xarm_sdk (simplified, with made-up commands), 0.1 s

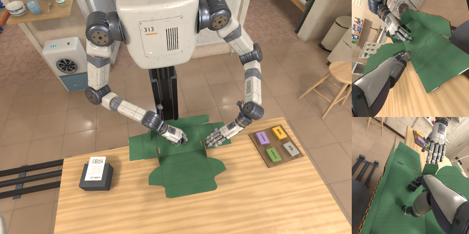R 309 -3 817, 0 0 -100, 33 94 0, 54, tips 15 14 124, 24 85 125, 6 81 125, -10 40 65, -21 39 58. L 388 242 845, 28 -3 -96, 4 100 -2, 29, tips 55 -104 74, 27 -144 96, 4 -152 103, -18 -145 97, -39 -123 85. Base. Camera 804 -64 1762, -56 8 -82, 19 98 -4
right.set_servo_cartesian([309.1, -3.1, 817.0, -179.8, 0.0, 160.6])
right.set_gripper_position(477)
right.move_thumb(15.2, 14.2, 124.2)
right.move_index(23.8, 85.5, 125.0)
right.move_middle(6.3, 80.8, 124.6)
right.move_ring(-9.7, 40.3, 65.1)
right.move_little(-20.9, 39.1, 58.2)
left.set_servo_cartesian([388.4, 241.6, 845.4, -179.0, 16.4, 178.1])
left.set_gripper_position(260)
left.move_thumb(55.2, -103.8, 74.3)
left.move_index(27.3, -144.0, 96.5)
left.move_middle(4.1, -152.3, 103.3)
left.move_ring(-17.7, -145.2, 97.4)
left.move_little(-39.5, -122.5, 85.0)
base.move(0.0, 0.0, 0.0)

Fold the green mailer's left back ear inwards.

right.set_servo_cartesian([307.4, -7.2, 806.4, -179.4, -0.2, 160.8])
right.set_gripper_position(501)
right.move_thumb(15.2, 11.6, 124.1)
right.move_index(23.6, 83.0, 125.2)
right.move_middle(6.3, 82.9, 125.4)
right.move_ring(-9.8, 40.4, 65.3)
right.move_little(-21.4, 39.3, 57.4)
left.set_servo_cartesian([391.7, 218.8, 845.0, -180.5, 15.1, 177.9])
left.set_gripper_position(267)
left.move_thumb(55.1, -103.5, 74.9)
left.move_index(26.8, -143.6, 96.8)
left.move_middle(5.0, -154.2, 101.0)
left.move_ring(-17.8, -145.2, 97.4)
